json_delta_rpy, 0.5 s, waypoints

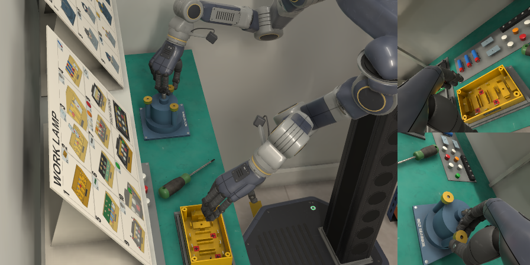R 450 -254 879, -1 -1 -100, 77 64 -1, 13, tips 24 30 123, 22 60 124, 7 57 123, -10 40 59, -21 40 54. L 425 248 939, 0 0 -100, -100 0 0, 96, tips 15 12 123, 21 -106 124, 4 -106 125, -13 -107 122, -28 -104 102. Base. Camera 794 1168 2146, -21 -68 -70, -96 27 3

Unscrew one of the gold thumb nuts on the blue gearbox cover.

{"right": {"position": {"x": 2.0, "y": -5.0, "z": -0.1}, "rotation": {"roll": 0.4, "pitch": -0.5, "yaw": 62.5}, "grip": 0.00, "thumb": {"thumb_x": -11.6, "thumb_y": 4.6, "thumb_z": -1.5}, "index": {"index_x": 0.4, "index_y": -1.4, "index_z": -0.7}, "middle": {"middle_x": -0.6, "middle_y": -1.0, "middle_z": -0.4}, "ring": {"ring_x": 0.0, "ring_y": 1.6, "ring_z": -3.3}, "little": {"little_x": -0.1, "little_y": 1.2, "little_z": -2.3}}, "left": {"position": {"x": 1.0, "y": -0.8, "z": -0.2}, "rotation": {"roll": 0.1, "pitch": 0.1, "yaw": 0.0}}, "base": {"forward": 0.0, "left": -0.2, "turn_left": 0.0}}
